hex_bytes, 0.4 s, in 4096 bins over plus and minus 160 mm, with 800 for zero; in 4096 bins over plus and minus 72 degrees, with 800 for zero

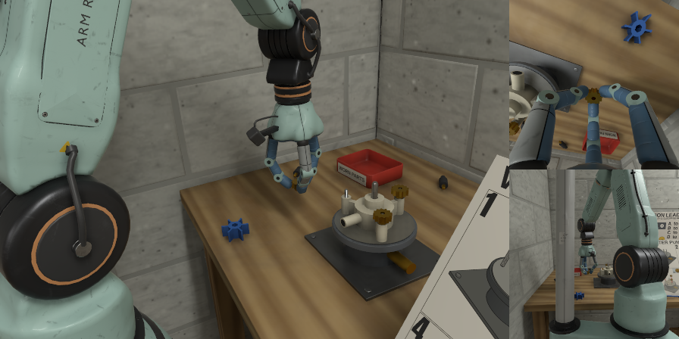R 48 323 627, 1 100 0, -22 1 98, 19, tips 0 -18 145, 15 8 145, -16 8 146. Base. Camera 421, -4 42 91, 100 9 0

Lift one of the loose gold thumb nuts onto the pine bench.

8F88EAAF68027FBB57F7E800800800800800800800800800800800800
